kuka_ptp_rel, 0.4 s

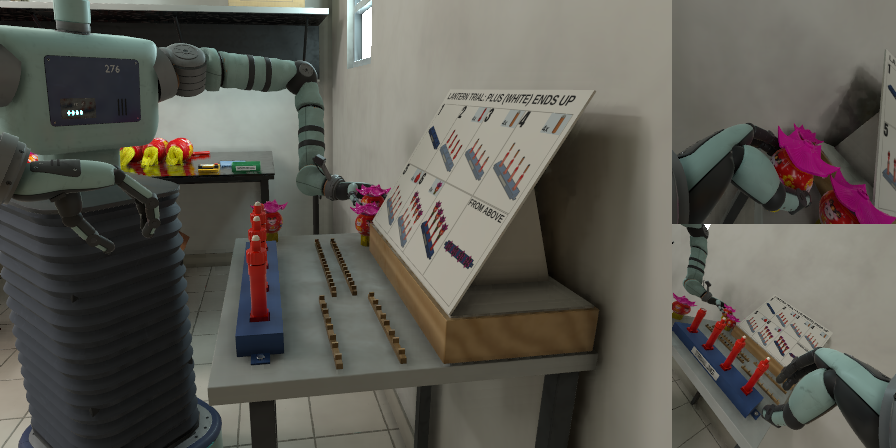R joints 91 60 -108 55 -12 69 75, 622 -246 958, -2 45 -89, 47 79 39, 30, tips 13 18 105, 18 60 105, 4 61 105. L joints 65 81 -115 104 -28 -73 -106, 515 406 850, 80 -54 -25, -56 -83 0, 50, tips 13 -7 104, 18 -71 105, 3 -70 105. Torso joints 230. Base. Camera 1096 -492 1107, -58 76 -28, 79 61 0

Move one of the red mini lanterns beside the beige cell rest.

R: PTP_REL {A1 0.24, A2 0.16, A3 -0.03, A4 0.18, A5 -0.04, A6 -0.04, A7 0.14}
R: GRIP(30.3)
L: PTP_REL {A1 -3.59, A2 -2.70, A3 0.94, A4 13.68, A5 8.96, A6 -16.28, A7 -5.75}
L: GRIP(35.2)
SET_torso({t1 -1.3})
